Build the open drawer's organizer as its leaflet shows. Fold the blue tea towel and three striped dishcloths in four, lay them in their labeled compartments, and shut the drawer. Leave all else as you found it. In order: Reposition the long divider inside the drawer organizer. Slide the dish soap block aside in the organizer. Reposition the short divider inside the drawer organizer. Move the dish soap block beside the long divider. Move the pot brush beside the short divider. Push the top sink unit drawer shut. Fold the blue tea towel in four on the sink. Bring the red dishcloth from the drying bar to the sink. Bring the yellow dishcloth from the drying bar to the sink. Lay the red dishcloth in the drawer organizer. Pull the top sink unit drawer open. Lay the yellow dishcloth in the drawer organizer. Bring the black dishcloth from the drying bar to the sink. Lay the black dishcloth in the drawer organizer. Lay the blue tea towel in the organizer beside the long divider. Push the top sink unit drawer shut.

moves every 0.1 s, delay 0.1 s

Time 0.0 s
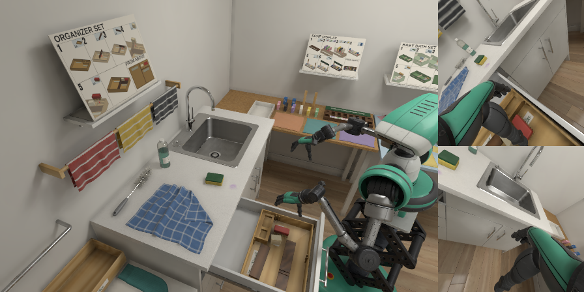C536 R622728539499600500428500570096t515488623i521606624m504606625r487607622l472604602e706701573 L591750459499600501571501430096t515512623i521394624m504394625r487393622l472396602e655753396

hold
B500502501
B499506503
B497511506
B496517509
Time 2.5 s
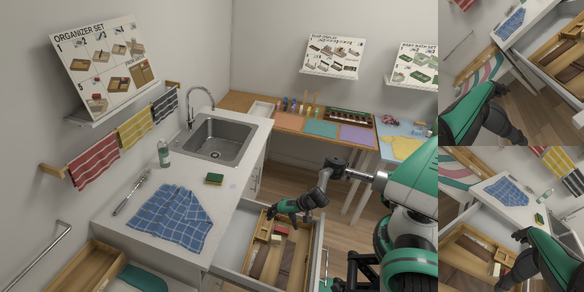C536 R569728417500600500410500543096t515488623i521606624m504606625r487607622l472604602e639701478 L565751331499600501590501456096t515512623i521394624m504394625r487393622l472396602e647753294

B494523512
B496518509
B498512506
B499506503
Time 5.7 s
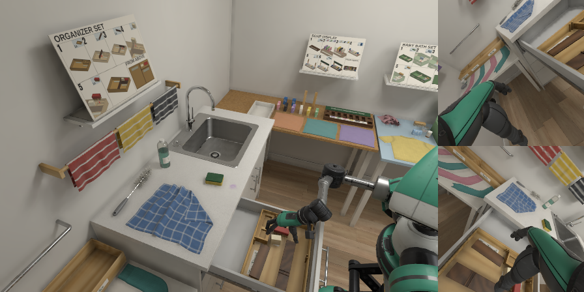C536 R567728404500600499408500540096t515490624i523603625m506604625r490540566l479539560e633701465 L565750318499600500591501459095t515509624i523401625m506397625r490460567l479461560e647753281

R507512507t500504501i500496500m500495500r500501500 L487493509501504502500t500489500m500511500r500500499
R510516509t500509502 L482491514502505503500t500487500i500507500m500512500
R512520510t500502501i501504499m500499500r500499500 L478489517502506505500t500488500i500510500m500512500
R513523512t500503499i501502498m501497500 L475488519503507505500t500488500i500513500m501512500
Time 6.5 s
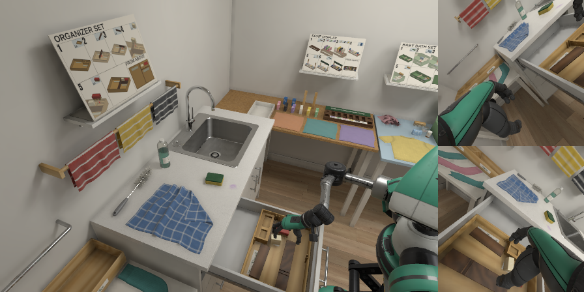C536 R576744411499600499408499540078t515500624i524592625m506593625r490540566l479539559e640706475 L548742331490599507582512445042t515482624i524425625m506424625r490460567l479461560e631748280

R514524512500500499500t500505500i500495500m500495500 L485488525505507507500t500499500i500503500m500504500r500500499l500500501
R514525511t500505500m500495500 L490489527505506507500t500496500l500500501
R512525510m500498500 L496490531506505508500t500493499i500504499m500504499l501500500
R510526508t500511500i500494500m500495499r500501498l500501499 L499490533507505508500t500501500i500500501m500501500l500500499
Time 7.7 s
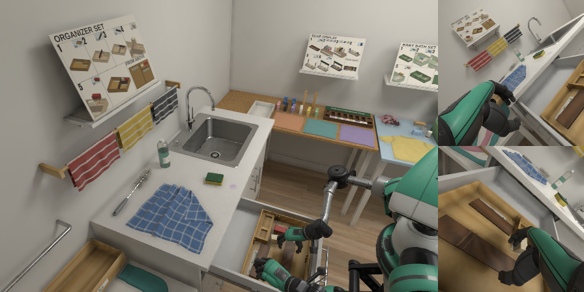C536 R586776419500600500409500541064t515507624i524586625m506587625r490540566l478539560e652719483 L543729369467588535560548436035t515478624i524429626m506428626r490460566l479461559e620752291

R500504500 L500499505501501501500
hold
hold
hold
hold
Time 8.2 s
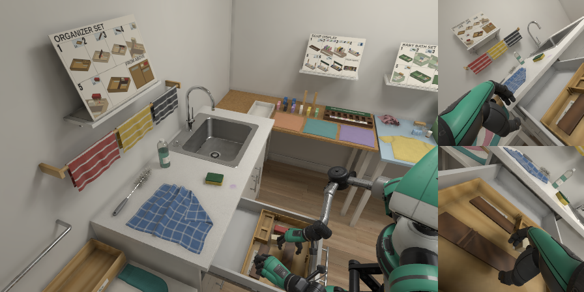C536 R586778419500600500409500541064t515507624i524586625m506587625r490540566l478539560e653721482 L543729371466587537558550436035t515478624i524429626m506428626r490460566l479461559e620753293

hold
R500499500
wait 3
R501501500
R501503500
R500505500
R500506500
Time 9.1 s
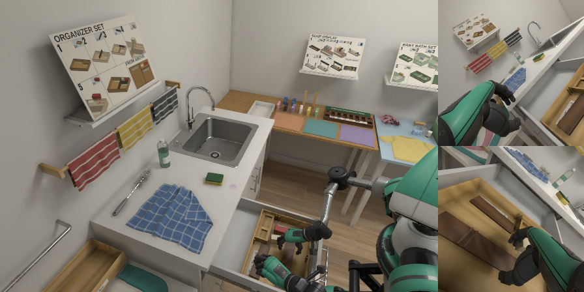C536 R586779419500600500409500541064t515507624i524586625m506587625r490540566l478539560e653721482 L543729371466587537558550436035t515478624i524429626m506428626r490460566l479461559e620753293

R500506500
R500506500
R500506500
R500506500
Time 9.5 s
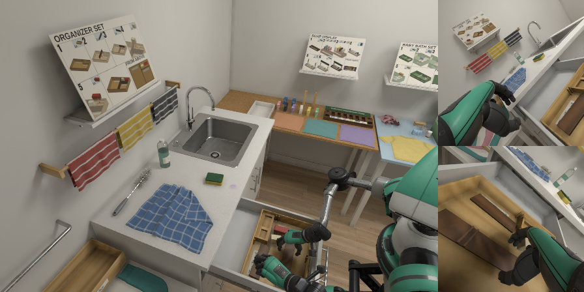C536 R586781419500600500409500541064t515507624i524586625m506587625r490540566l478539560e653722482 L543729371466587537558550436035t515478624i524429625m506428626r490460566l479461559e620753293

R500506500
R501505500
R501504500
R500504500
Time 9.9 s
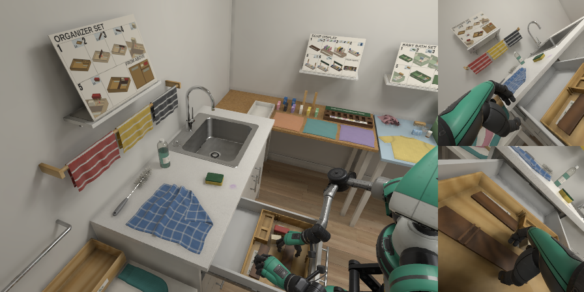C536 R586784419500600500409500541064t515507624i524586625m506587625r490540566l478539560e653723482 L543729371466587537558550436035t515478624i524429626m506428626r490460566l479461559e620753293

R500504500
R500503500
R500503500
R500504500
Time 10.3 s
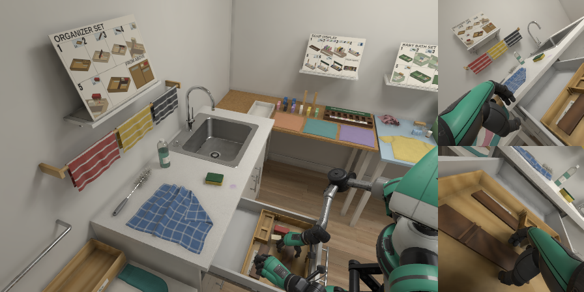C536 R586785419500600500409500541064t515507624i524586625m506586625r490540566l478539560e653724482 L543729371466587537558550436035t515478624i524429626m506428626r490460566l479461559e620753293

R500500500
hold
R500500500
hold
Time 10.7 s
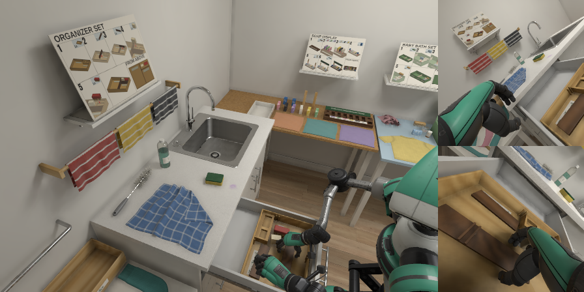C536 R586785419500600500409500541064t515507624i524586625m506586625r490540566l478539560e653724482 L543729371466587537558550436035t515478624i524429626m506428626r490460566l479461559e620753293

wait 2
Rt500503500i500497500m500497500
Rt500509500i500491500m500491500
Rt500512500i500488500m500488500
Rt500511500i500489500m500488500
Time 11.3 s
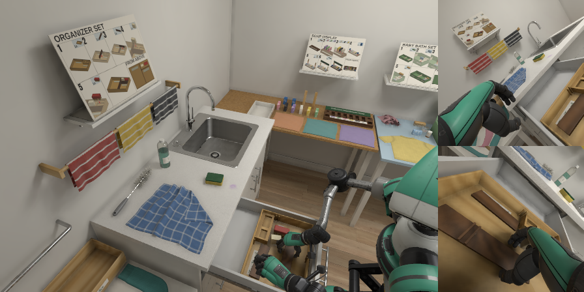C536 R586785419500600500409500541053t515513625i524581625m506581625r490540566l478539560e653724482 L543729371466587537558550436035t515478624i524429626m506428626r490460566l479461559e620753293

Rt500503500i500498500m500499500r500500499
Rt500509499i499497500m500498499r500500497l501500498
Rt501516497i499495499m500495498
R500501500t501516497i499493499m500493498r500500497l501500497
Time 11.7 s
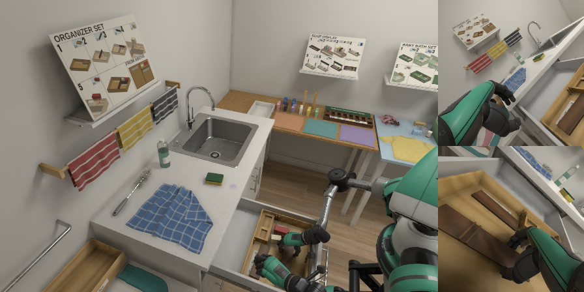C536 R586785419500600500409500541044t515517625i524576626m506576625r490540564l479539559e653724482 L543729371466587537558550436035t515478624i524429626m506428626r490460566l479461559e620753293

Rt501517497i499490498m500490498r500500497
Rr500500497l501500497
Rr500500497
Rt501517497r500500497l500500498
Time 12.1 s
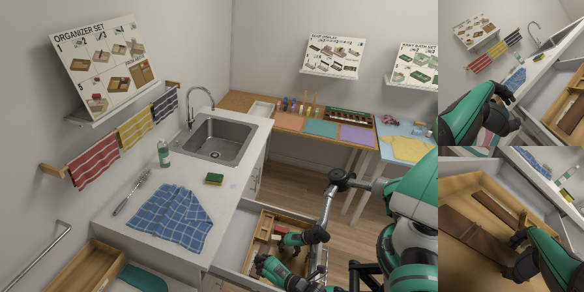C536 R586785419500600500409500541042t515518624i523575625m507575625r491540561l480539555e653724481 L543729371466587537558550436035t515478624i524429626m506428626r490460566l479461559e620753293

Rr500500497l500500498
hold
Rm499491498r499501498l500501498
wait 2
R500499500r500502499l500501499
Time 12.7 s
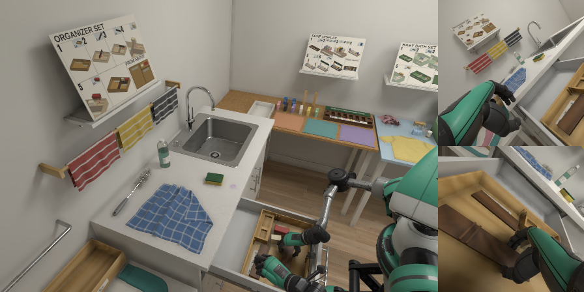C536 R586785419500600500409500541042t515518624i523575625m506575625r490540557l479540552e653724481 L543729371466587537558550436035t515478624i524429626m506428626r490460566l479461559e620753293

R500497500
R500495500
R501494500t502509499i500496500m500496499r500501500l500501500
R500492500t501507499i500497500m500495499r500501501l500500501
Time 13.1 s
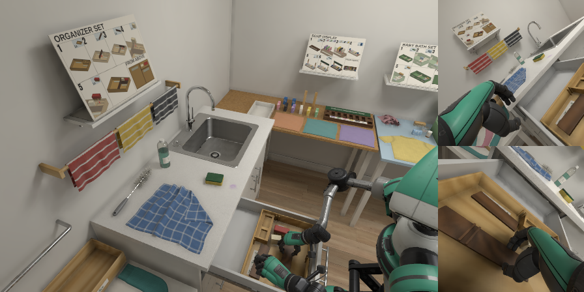C536 R586784419500600500409500541032t515524624i523570624m506572625r490542556l478541551e653723482 L543729371466587537558550436035t515478624i524429626m506428626r490460566l479461559e620753293

R500490500t501508498
R500489500t501509498m500494499
R500488500t500506499i500498500m500496499r500500499l501501499
R500485500t500503499i501500500m500497499
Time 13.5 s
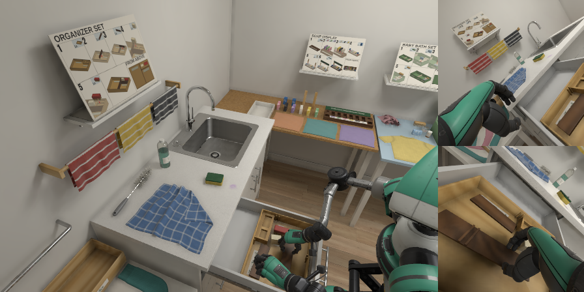C536 R586779419500600500409500541026t516528623i523568625m506570625r490543557l478541552e653722482 L543729371466587537558550436035t515478624i524429626m506428626r490460566l479461559e620753293

R500483500t499492502i501504501m500503501r500498506l500498505
R500482499l500498506
R500488500t500495501
Rr500500502
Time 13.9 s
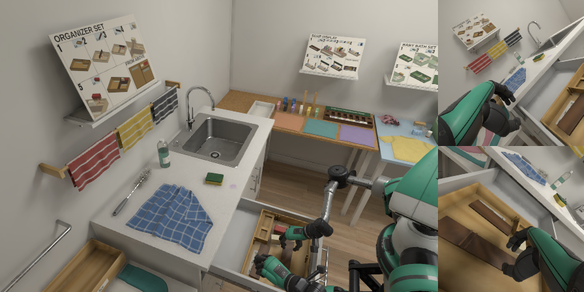C536 R586773419500600500409500541033t515523625i524571625m506571625r490541562l478540556e652719483 L543729371466587537558550436035t515478624i524429626m506428626r490460566l479461559e620753293

Rr500500502l500500502
hold
Rt500498501i500503501m500499499
Rt500490502i498512502m499488492r500500501
Rt500478501i496520501m499476475
Rt500474499i494524499m500478462
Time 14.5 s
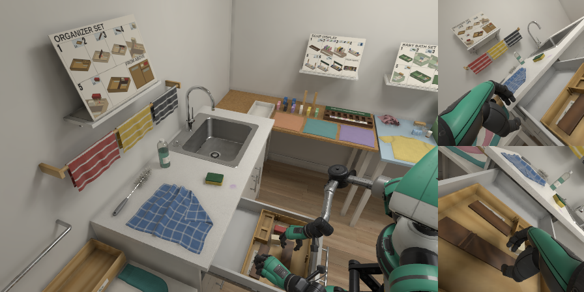C536 R586772419500600500409500541038t515519625i524576627m506567623r490541565l478540559e652719483 L543729371466587537558550436035t515478624i524429626m506428626r490460566l479461559e620753293

Rt501480498i495521497m501486465r500499501l501499501
Rt500486497i495513496m501495479
hold
Rm500500495
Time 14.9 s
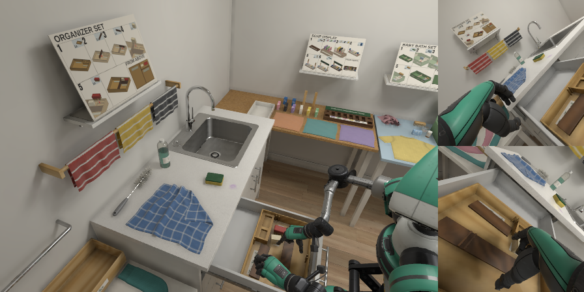C536 R586772419500600500409500541066t515492624i517603625m506543580r490540566l479539560e652719483 L543729371466587537558550436035t515478624i524429626m506428626r490460566l479461559e620753293

Rm500501496
hold
hold
hold
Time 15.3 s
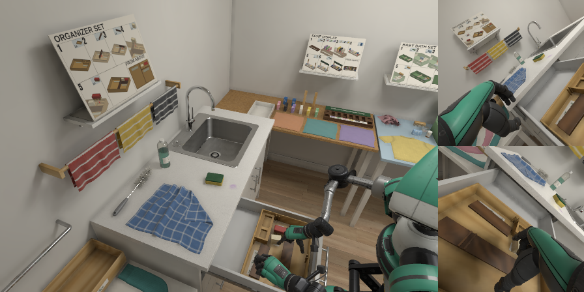C536 R586772419500600500409500541070t515488623i515602625m506544574r490540566l479539560e652719483 L543729371466587537558550436035t515478624i524429626m506428626r490460566l479461559e620753293

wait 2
R500500499t500509501i500497500
R499501498t500514501i500491500
R498502496t500514499i500490500
R498502493t500512493i500493498
R497503492t500509491i500492490
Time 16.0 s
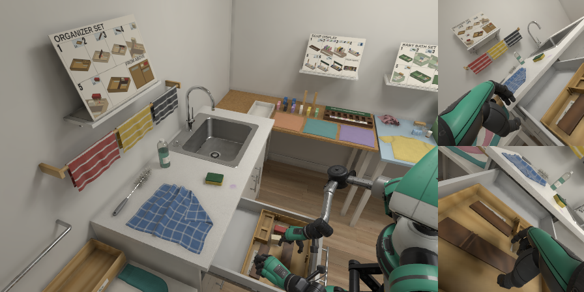C536 R585773418500600500409500541049t515503623i515591626m506544574r490540566l479539560e651719482 L543729371466587537558550436035t515478624i524429626m506428626r490460566l479461559e620753293

R497504491t500503494i500495492
R496505491t500503493i500497492
R496505490t500503498i500500501
R496504490t500508496i500494499m500500498r500500499l500500499
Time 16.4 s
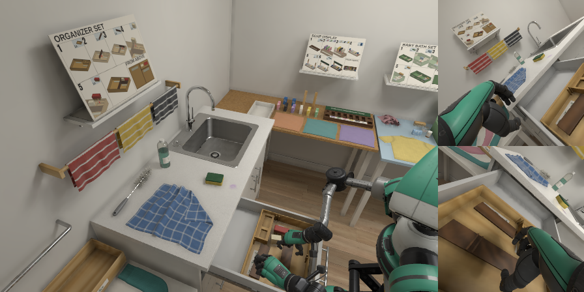C536 R584775414500600500409500541038t515511614i515584616m506544574r490540566l479539560e649720479 L543729371466587537558550436035t515478624i524429626m506428626r490460566l479461559e620753293

R497504490t500502499i500499500m500499500r500501500l500501500
R497504491t500504498i500496498m500500499r500500499l500500499
R496504491t500506498i501493498m500500497r500500497l500500497
R496504492t500508498i501491498m500500497l501500497
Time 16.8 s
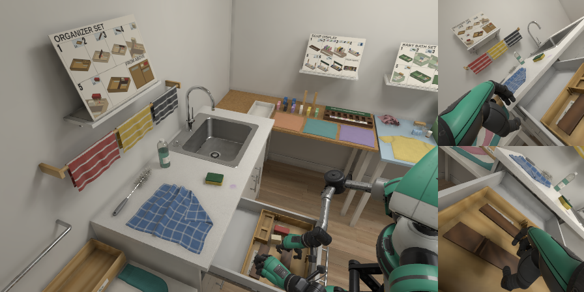C536 R582777410500600500409500541031t515516611i515580616m506544573r490540565l479539559e646722476 L543729371466587537558550436035t515478624i524429626m506428626r490460566l479461559e620753293

R497504493i501495499m500500497r500500497l501501497
R498502495t500492502i499508498m500500503r500500502l500500502
R499501497t500490502i499509498r500500502
hold
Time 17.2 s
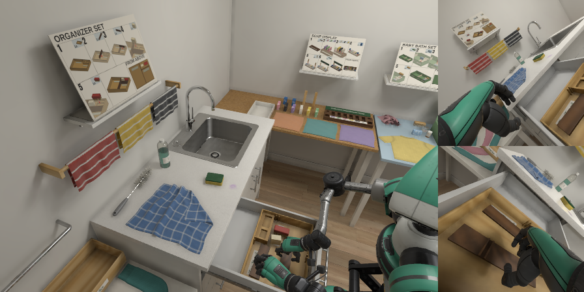C536 R581778407500600500409500541028t515518611i516578614m506543572r490540564l479539557e644723473 L543729371466587537558550436035t515478624i524429626m506428626r490460566l479461559e620753293

Rr500500502l500500502
Rl500500501
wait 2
R500501499500499500500t500502500i500498500
R500503500t500505499i500495499m500500498r500501498l500500498
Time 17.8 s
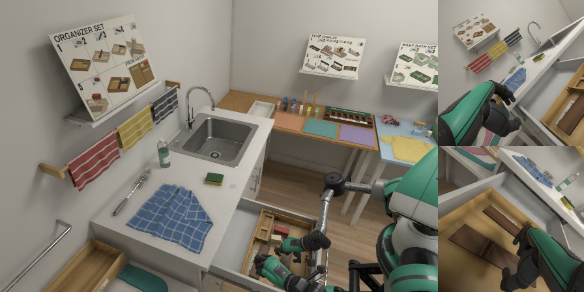C536 R581778407500600500409500541036t515512612i515582613m506544574r490540566l479539560e644723473 L543729371466587537558550436035t515478624i524429626m506428626r490460566l479461559e620753293

R499505500500499500500t500501499i500499500m500500501r499500500l501500500
R499507500500499500500t500503499i501497499m500500499r500500499l500500499
R499508500t500507499i501494499m500500497r500500497l500501498
R499508500500499500500t500510499i501491498r500500497l501500497
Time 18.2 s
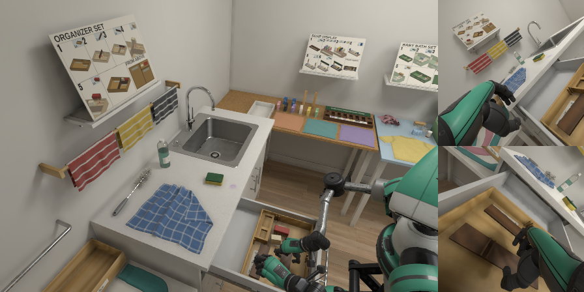C536 R580780407500600500408500539031t515515611i515579612m506544574r490540565l479539559e644723473 L543729371466587537558550436035t515478624i524429626m506428626r490460566l479461559e620753293

R499506500t500497498i499503498m500500502r500500502l500500502
R499504500500499500500t500495500i499504500m500500503r500500503l500500502
Rt500493498i499506498m500500503r500500502l500500502
Rt500497499i500503499r500500501
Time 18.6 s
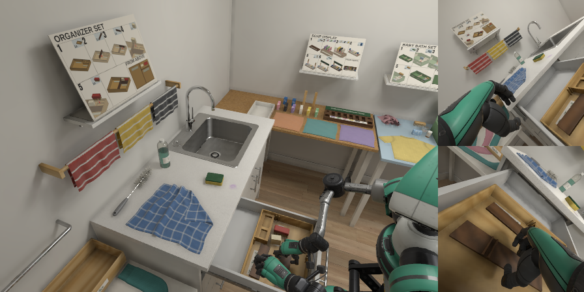C536 R580783407500600500408500538028t515517610i516577610m506544573r490540565l479539559e644724472 L543729371466587537558550436035t515478624i524429626m506428626r490460566l479461559e620753293

hold
hold
R501500500
R501502500
R500505500
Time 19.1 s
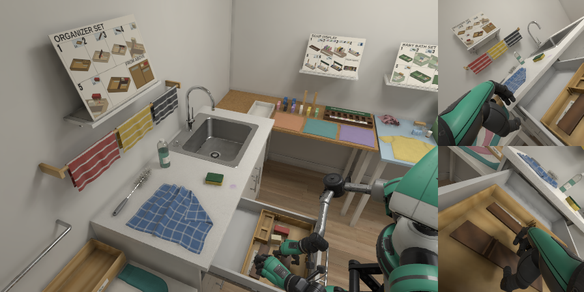C536 R580783407500600500407500538032t515515608i516579609m506543574r490540566l479539559e644724473 L543729371466587537558550436035t515478624i524429626m506428626r490460566l479461559e620753293

R500506500
R500506500
R500505500
R500505500
